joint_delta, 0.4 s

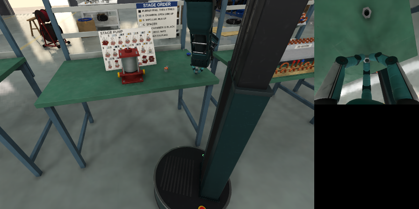R joints 101 26 74 37 -82 114, 57 -477 816, 0 0 -100, -82 57 0, 12, tips 0 -13 152, 13 8 151, -12 7 152. Torso joints 696. Base. Camera 64 584 1328, 21 -76 -62, -97 -25 -3

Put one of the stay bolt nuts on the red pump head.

R500502514499486510488t500510495i488493493m512493493 B500500500
